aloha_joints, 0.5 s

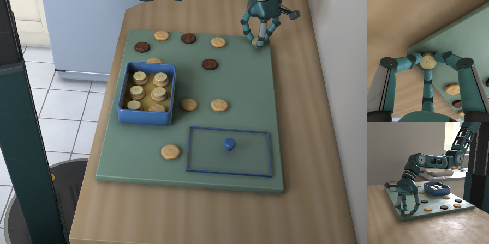R joints 7 26 70 11 -57 163, 592 -42 941, 0 1 -100, -99 -13 0, 28, tips 0 -22 153, 19 11 153, -19 11 153. Torso joints 836. Base. Camera -48 -1098 1829, 26 65 -72, 94 -33 4
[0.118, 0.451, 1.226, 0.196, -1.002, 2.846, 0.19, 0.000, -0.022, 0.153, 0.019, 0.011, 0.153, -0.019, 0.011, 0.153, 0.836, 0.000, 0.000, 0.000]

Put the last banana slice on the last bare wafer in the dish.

[0.123, 0.446, 1.254, 0.196, -1.025, 2.846, 0.08, 0.000, -0.021, 0.152, 0.014, 0.008, 0.151, -0.014, 0.008, 0.151, 0.836, 0.000, 0.000, 0.000]
